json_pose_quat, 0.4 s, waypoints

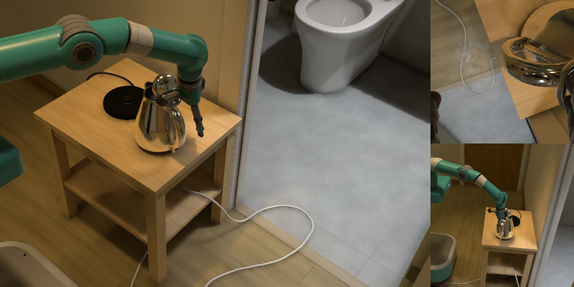R 594 -172 693, 13 15 -98, 23 96 17, 106, tips 0 -64 122, 10 62 123, -10 63 123. Camera -201 -873 1586, 58 44 -68, 64 -77 5
{"arm": {"position": [0.594, -0.172, 0.693], "rotation": [0.054, 0.121, 0.988, 0.082], "gripper": 0.106, "thumb": [0.000, -0.064, 0.122], "index": [0.010, 0.062, 0.123], "middle": [-0.010, 0.063, 0.123]}}

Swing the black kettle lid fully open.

{"arm": {"position": [0.573, -0.187, 0.742], "thumb": [0.000, -0.063, 0.122], "middle": [-0.010, 0.062, 0.123]}}
